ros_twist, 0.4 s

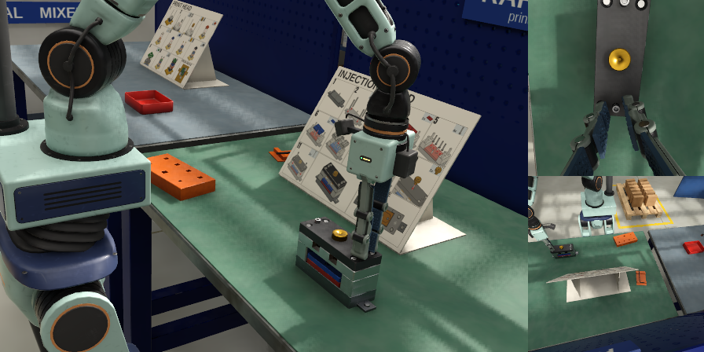R 364 -339 110, -1 0 -100, 94 33 -1, 21. Base. Camera -236 -913 548, 52 76 -39, 84 -54 8

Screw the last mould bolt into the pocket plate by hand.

twist: {linear: {x: 0.000, y: 0.000, z: 0.000}, angular: {x: 0.00, y: 0.00, z: -0.50}}
gripper: {position: 0.009}
cmd_vel: {linear: {x: 0.000, y: 0.000}, angular: {z: 0.000}}
